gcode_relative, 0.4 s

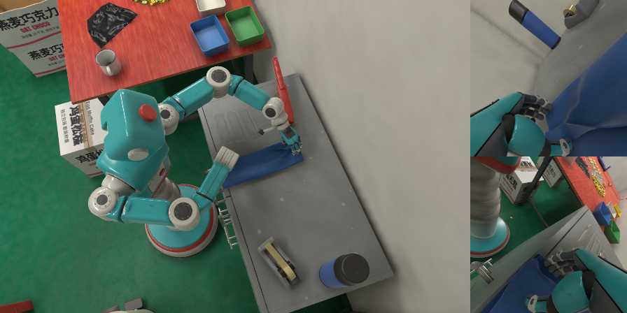R 256 144 826, 21 -21 -95, -67 67 -30, 40, tips 10 6 82, 14 56 83, 3 56 83, -8 56 80, -17 54 73. L 427 314 825, 22 -10 -97, -88 41 -24, 40, tips 10 -6 82, 14 -56 83, 3 -56 83, -8 -56 80, -18 -57 72. Camera 523 -181 1908, -22 33 -92, 89 46 -5

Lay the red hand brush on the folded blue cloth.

T1 G91 G1 X-0.8 Y1.0 Z4.4 A3.0 B2.8 C0.1 S40.7
T2 G91 G1 X-1.0 Y0.9 Z5.5 A1.8 B3.4 C0.1 S40.3
